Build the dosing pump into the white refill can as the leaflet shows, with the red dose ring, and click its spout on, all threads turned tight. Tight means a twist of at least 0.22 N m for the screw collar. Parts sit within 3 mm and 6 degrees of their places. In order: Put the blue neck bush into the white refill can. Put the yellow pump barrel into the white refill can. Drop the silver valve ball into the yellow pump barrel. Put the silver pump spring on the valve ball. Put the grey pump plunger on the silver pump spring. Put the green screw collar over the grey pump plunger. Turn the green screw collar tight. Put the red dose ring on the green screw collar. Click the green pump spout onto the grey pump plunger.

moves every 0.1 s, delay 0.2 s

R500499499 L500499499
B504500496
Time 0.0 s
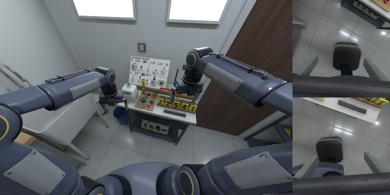C546 R544595333500600500599500511110e573536260 L452615334500600500599500512110e424536264

B514499486
B528497473
B541495460
B551493450
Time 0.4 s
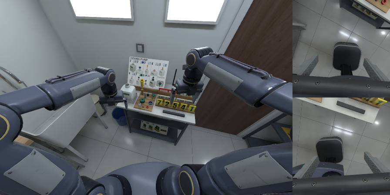C546 R544595333500600500599500511110e573536261 L452615335500600500599500512110e424536266

B558491442
B562490438
B560491440
B557492444
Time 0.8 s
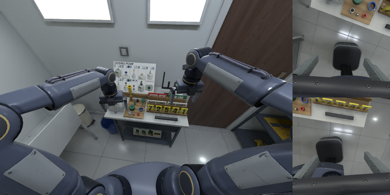C546 R544595333500600500599500511110e573536260 L452615334500600500599500512110e424536264

L500499497 B550493450
B541495459
R500499497 B529497471
B514499486
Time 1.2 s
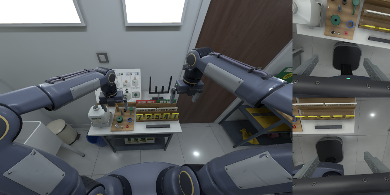C546 R544595332500600500599500511110e573536258 L452615334500600500599500512110e424536263

hold
hold
hold
hold
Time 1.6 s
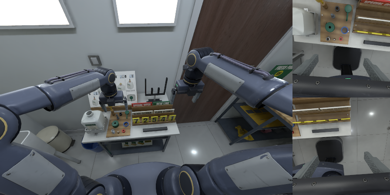C546 R544595332500600500599500511110e573536259 L452615334500600500599500512110e424536264

hold
hold
hold
L499513503500500500460
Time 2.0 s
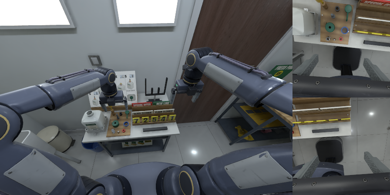C546 R544595332500600500599500511110e573536260 L452615334500600500599500512110e424536264

L498527507500500500460
L497540511500500500460
L497544512501500500460
L497546512501500500464
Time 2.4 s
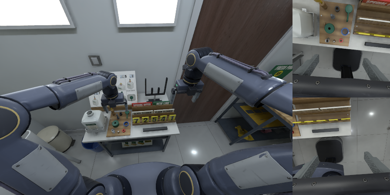C546 R544595333500600500599500511110e573536260 L451625337500600500599500512092e425538270

L498547512
L500547512
L502547513
L505547513
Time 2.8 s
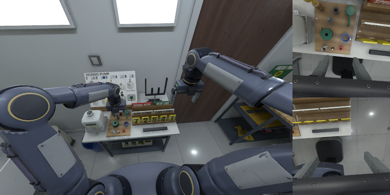C546 R544595332500600500599500511110e573536259 L451645343500600500599500512056e427543282

L508545512
L508538509
L506527507
L503514503
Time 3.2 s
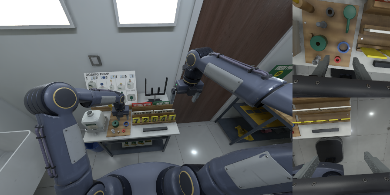C546 R544595332500600500599500511110e573536259 L453664348500600500599500512056e431552295

L501504501
L500499499
hold
hold
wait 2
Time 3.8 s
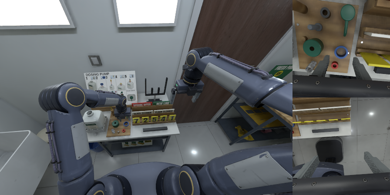C546 R544595332500600500599500511110e573536259 L454668349500600500599500512056e432554298

L500498498
hold
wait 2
L499511499
L499524499
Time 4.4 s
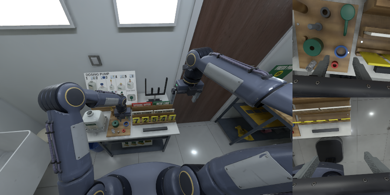C546 R544595332500600500599500511110e573536259 L454668349500600500599500512056e432554298

L499530499
L500527499500500500500
L500519499
L499511499
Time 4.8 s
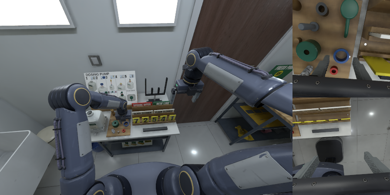C546 R544595332500600500599500511110e573536259 L454679349500600500599500512056e434559303

L499505499500500500500
hold
hold
L500499499500500500483
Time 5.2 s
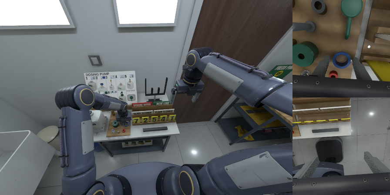C546 R544595332500600500599500511110e573536259 L454682349500600500599500512056e434561305

hold
L500499500
hold
L500499499
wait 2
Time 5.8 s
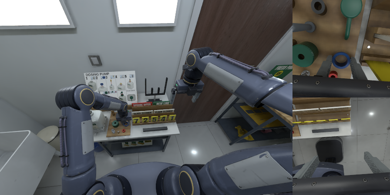C546 R544595332500600500599500511110e573536259 L454682349500600500599500512043e434561305

L500499499500500500495
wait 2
L495489499
L489476499
L479465498
L470459498
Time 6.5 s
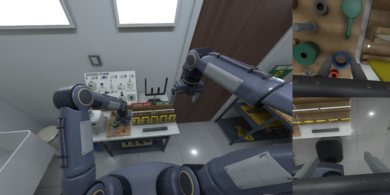C546 R544595332500600500599500511110e573536259 L452677349500600500599500512043e433559302

L465457498
L463456498
L463457498500500500500
L462458498
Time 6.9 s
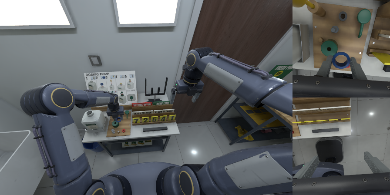C546 R544595332500600500599500511110e573536259 L439660348500600500599500512043e424550291

L461460498
L460462498
L457464498
L455469498
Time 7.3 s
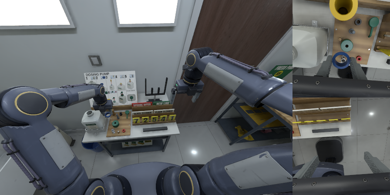C546 R544595332500600500599500511110e573536259 L422642348500600500599500512043e417545279

L451478499
L451487499
L461498499
L475505499
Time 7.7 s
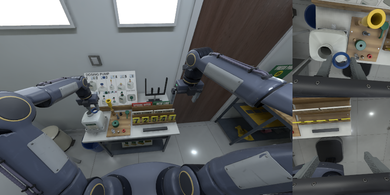C546 R544595332500600500599500511110e573536260 L402633347500600500599500512043e412545275

L487507500
L496505499
hold
L501500499
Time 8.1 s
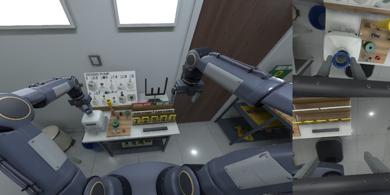C546 R544595332500600500599500511110e573536259 L395635347500600500599500512043e410547276

hold
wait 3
L501500499
L502501498
L502503498
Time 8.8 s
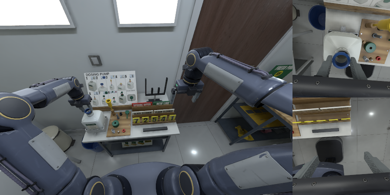C546 R544595332500600500599500511110e573536259 L395635347500600500599500512043e410547276

L501503499
L501504499
L500504499
L500504499
